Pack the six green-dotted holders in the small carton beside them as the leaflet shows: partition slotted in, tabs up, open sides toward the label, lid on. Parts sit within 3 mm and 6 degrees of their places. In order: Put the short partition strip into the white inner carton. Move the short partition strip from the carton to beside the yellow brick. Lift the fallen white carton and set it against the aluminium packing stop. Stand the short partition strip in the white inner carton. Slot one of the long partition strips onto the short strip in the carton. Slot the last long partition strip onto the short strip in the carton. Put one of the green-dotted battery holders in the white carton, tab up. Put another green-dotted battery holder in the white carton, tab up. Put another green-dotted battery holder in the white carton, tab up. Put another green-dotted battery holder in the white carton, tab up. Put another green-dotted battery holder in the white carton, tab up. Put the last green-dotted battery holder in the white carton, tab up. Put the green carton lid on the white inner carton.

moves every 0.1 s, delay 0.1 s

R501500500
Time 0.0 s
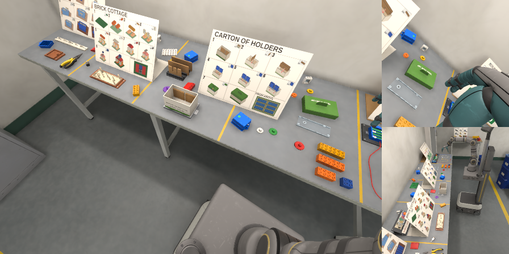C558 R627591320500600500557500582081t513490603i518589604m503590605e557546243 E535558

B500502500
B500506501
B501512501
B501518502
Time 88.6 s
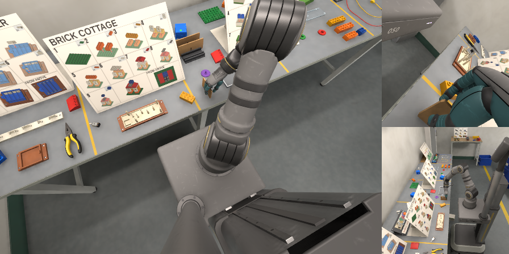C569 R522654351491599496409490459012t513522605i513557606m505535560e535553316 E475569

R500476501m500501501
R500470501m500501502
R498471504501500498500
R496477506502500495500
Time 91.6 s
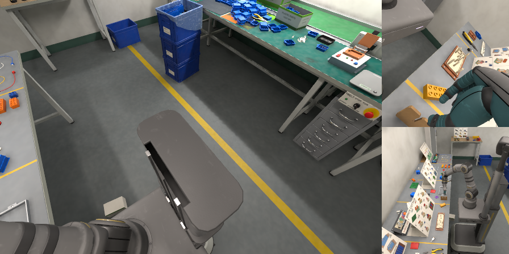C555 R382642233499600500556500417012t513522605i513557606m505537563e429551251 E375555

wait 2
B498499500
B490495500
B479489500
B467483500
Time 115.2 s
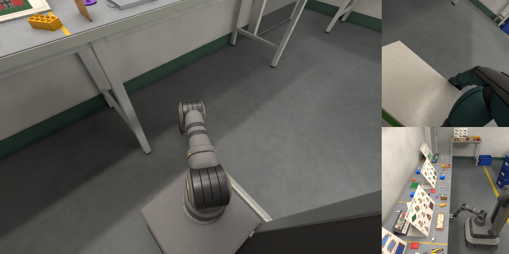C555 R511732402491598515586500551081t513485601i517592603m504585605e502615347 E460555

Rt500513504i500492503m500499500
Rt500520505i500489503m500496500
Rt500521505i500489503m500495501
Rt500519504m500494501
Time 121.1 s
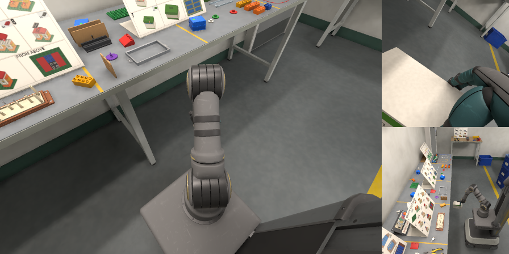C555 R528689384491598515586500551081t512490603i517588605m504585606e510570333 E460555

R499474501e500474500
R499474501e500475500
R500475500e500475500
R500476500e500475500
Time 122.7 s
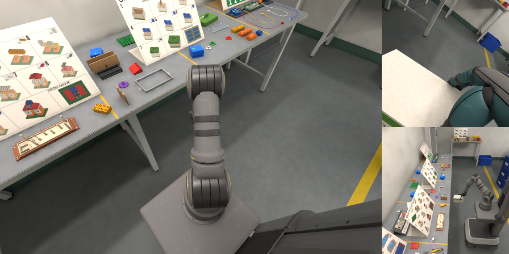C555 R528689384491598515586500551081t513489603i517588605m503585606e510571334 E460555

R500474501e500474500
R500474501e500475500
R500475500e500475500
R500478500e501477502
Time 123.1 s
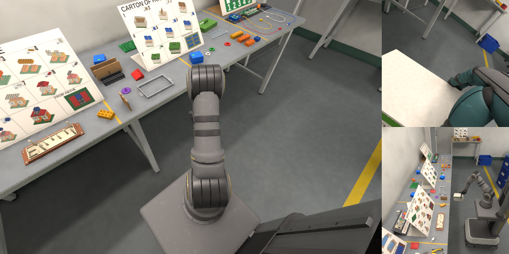C555 R528689384491598515586500551081t513489603i517588605m503585606e510571334 E460555

R499482500e501481504
R499486500e501485503
R500490500e500490501
R500494500e500494500
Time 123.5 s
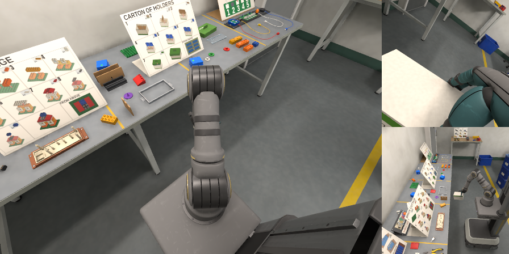C555 R527691384491598515586500551081t513489603i517588605m503585606e510572335 E460555

hold
Rt498514503i499493502m502491501
hold
hold
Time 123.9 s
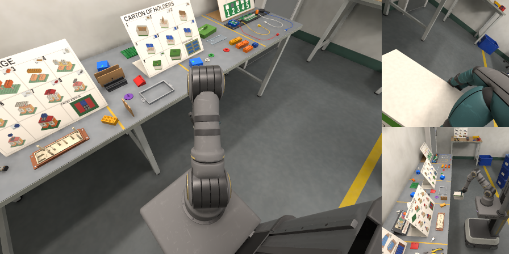C555 R528691384491598515586500551081t512489603i517588605m504585606e510572335 E460555

hold
R500496500
R500490500e500490499
R500481500t501514503e500481499
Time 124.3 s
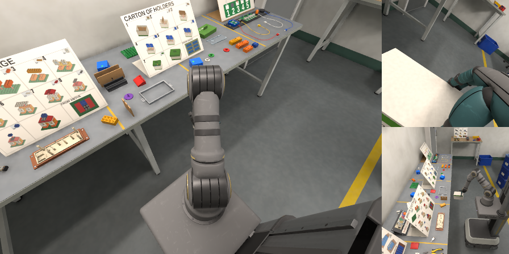C555 R528691384491598515586500551081t511489603i517588605m504585606e510571334 E460555

R500472501e500473498
R500469501e499471497
R500471500e499472498
R500473500e500473499
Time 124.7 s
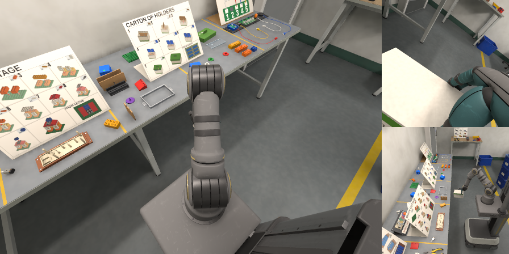C555 R528689384491598515586500551081t512489603i517588605m504585606e510571334 E460555

R500477500e501476501
R500483500e501482504
hold
Rt501514503m500491500
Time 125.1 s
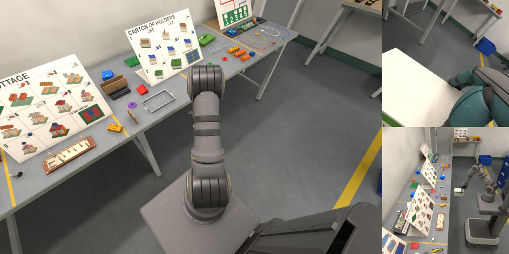C555 R528691384491598515586500551081t512489603i517588605m504585606e510572334 E460555

hold
hold
hold
R502490503496492498500
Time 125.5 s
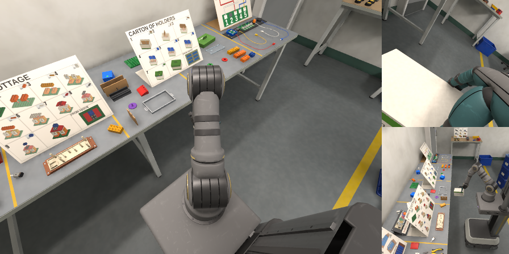C555 R528691384491598515586500551081t513489603i517588605m503585606e510572335 E460555

R505481506492484495500
R507472508489477492500
R508470508489475490500
R507469509489474489500
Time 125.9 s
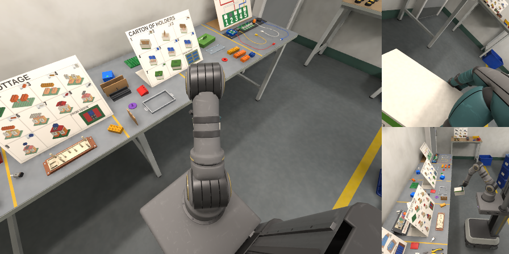C555 R530685386496600504575500567081t513489603i517588605m503585606e509568331 E460555

R507469508490473488500
R507469508491473487500
R507469507492473486500
R507469508493473486500
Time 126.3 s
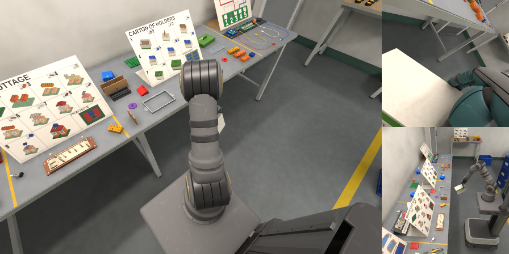C555 R533672388514599493545500589081t513489603i517588605m503585606e507561324 E460555

R507469507494473485500
R507468507495474484500
R506467507497474484500
R505465508498474483500
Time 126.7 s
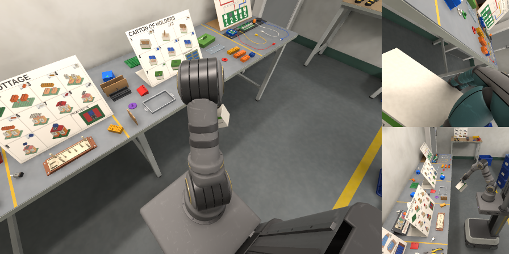C555 R536661391535594495514500599081t513489603i517588605m503585606e506557317 E460555

R504462508499474482500
R500456509501476481500
R497451510502478480500
R492446513503482480500
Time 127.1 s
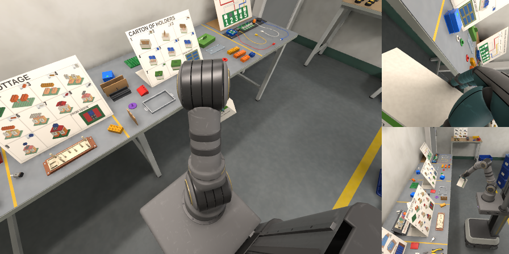C555 R537648394552585507486500599081t513489603i517588605m503585606e507553311 E460555

R487445515504486480500
R479448518505488481500t499514503i499494502m501492500
R472453521506488481500
R462465525506488482500
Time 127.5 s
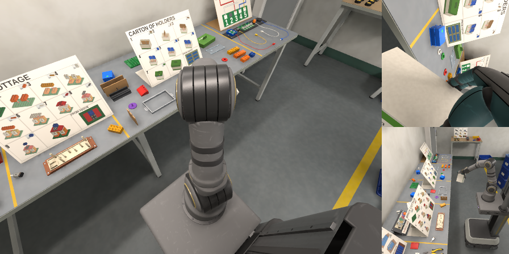C555 R533628400568570522469501595081t513489603i517588604m503585606e507549302 E460555

R455476528507488484500
R450489530506488486500e486507517
R447498531506488488500
R447504531506488489500
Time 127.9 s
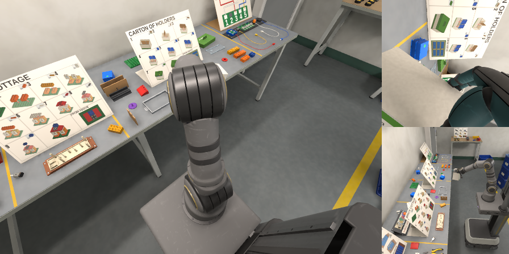C555 R515620412576551539454501589081t513489603i517589604m503585606e502551305 E460555

R446506531507488490500
R446506530507488490500
R448507530507488491500
R454510528506490492500
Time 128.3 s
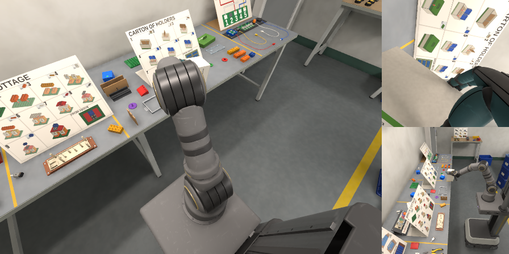C555 R496622423575538553442501581081t513489603i517589604m503585606e494557314 E460555

R461514525505492494500
R470517522503494496500
R477520519502496498500
R484520516t498514503m501492500
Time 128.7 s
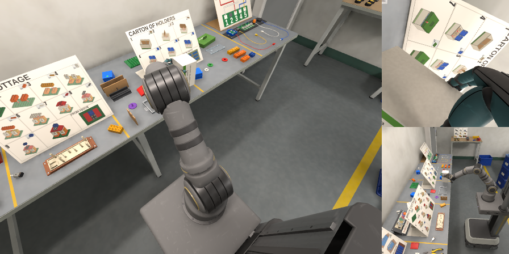C555 R484627432573531561436501577081t513489603i517589604m503585606e487566322 E460555

R488520513
R494513508
hold
hold
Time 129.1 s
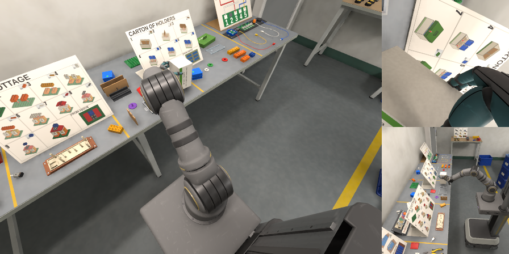C555 R481632435573531561435501576081t512489603i517588604m504585606e485570325 E460555

R500500500
hold
R500501500500499499500
R499507500503499497500
R499514500505500495500
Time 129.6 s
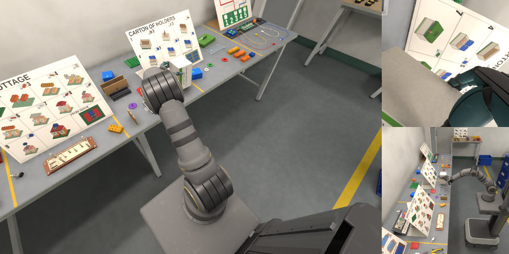C555 R481633435572531562435501576081t511489603i517588604m504585606e485571325 E460555

R498518501505500496500t501514503
R499516501
R500512500
R500508500
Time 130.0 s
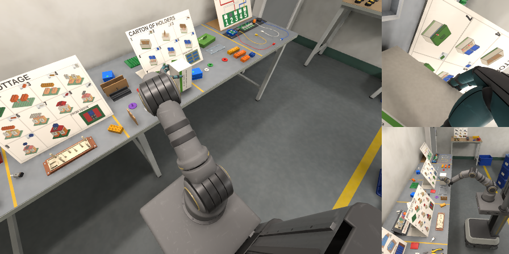C555 R480638435574524563435500576081t512489603i517588604m504585606e482575328 E460555

R500505500
R500503500
hold
Rt500510502i499495501m500494500
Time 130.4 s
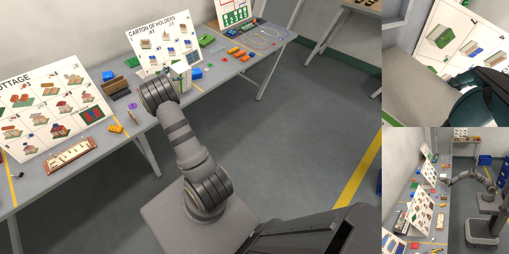C555 R480640435573524563435500576081t513489603i517588604m504585606e482576328 E460555

Rt500503501i500498500m500498500
Rt500499500i500501500m500501500
Rt500498500m500501500
Rt500499500i500502499m500502500
